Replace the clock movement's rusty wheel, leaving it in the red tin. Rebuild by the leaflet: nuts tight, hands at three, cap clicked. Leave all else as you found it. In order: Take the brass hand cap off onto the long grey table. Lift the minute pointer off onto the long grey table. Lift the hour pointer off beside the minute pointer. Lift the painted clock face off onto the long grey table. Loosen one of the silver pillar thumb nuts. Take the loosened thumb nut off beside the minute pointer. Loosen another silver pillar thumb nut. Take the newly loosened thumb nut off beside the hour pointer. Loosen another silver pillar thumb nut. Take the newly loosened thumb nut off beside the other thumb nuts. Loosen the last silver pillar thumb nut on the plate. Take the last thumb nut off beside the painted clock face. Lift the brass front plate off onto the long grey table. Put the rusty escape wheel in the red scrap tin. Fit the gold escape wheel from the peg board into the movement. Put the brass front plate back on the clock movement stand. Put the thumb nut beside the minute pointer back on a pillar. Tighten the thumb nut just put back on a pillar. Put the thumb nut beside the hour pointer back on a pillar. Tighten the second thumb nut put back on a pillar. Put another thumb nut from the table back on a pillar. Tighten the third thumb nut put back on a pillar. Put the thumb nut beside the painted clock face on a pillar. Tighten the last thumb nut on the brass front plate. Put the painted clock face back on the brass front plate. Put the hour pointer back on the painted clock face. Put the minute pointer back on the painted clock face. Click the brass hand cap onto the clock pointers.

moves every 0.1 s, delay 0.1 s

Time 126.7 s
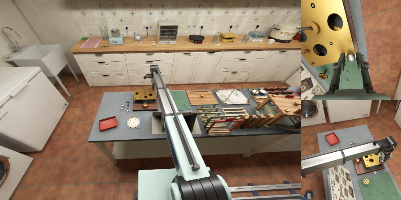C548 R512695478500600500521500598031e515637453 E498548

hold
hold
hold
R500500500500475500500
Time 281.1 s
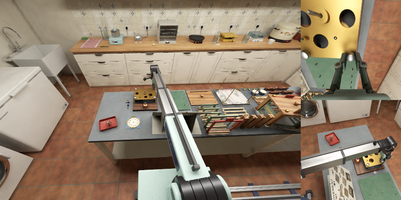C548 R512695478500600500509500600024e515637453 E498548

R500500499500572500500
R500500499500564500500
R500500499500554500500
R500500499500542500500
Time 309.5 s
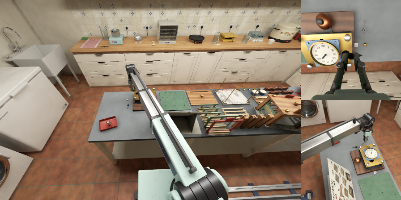C548 R465679454500600500400500496017e475622431 E498548

R555506515
R542510512
R528512507
R514509504
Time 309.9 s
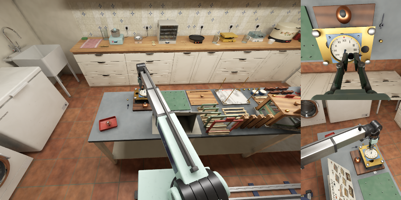C548 R486681460500600500400500496017e494625436 E498548

hold
hold
hold
R500500500
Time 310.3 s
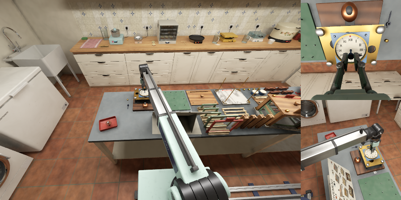C548 R488683461500600500400500496017e495626437 E498548

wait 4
R500503500
R500506500
R501509500
R501509500
R500506500
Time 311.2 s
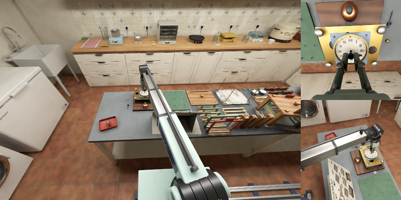C548 R489686461500600500400500496017e495628437 E498548

hold
hold
hold
R500506500
R500512500
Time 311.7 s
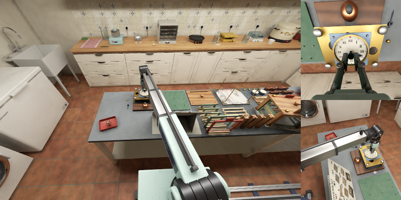C548 R489686461500600500400500496017e495629437 E498548

R500516500
R500515500
R500509500
hold
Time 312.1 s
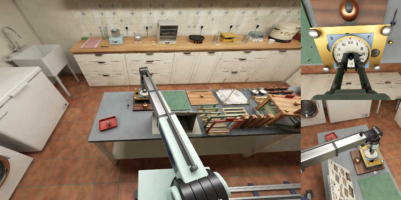C548 R489692461500600500400500496017e495634437 E498548

hold
hold
R500501500500499500513
hold
hold
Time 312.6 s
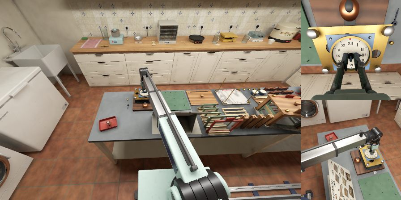C548 R489692461500600500400500495019e495634437 E498548

hold
hold
hold
R500489500
R500478500
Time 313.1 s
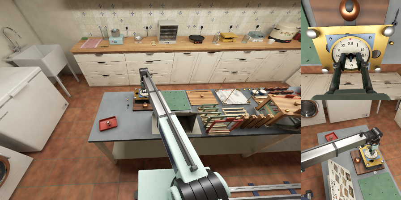C548 R489691461500600500400500495030e495633437 E498548

R497470498
R491471495
R476477488
R461484480
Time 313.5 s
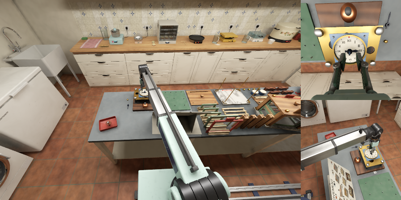C548 R485682459500600500400500495030e492624435 E498548

R446490473
R438496469
R435503467
R436512467
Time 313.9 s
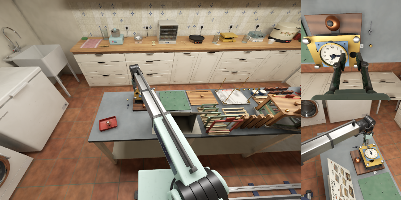C548 R465679449500600500400500495030e474623426 E498548

R443528471
R452543476
R468555484
R482560490
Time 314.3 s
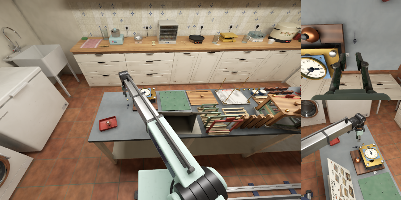C548 R448690441501600500400501495030e461630419 E498548

R493552496
R497540499
R499522500500501500500
R500510500
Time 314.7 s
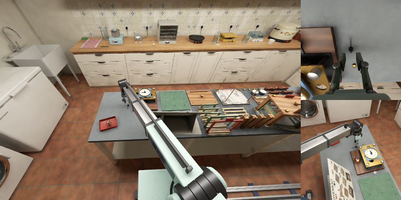C548 R445708439500600500400500495030e457648417 E498548

hold
hold
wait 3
R500509500
R500518500
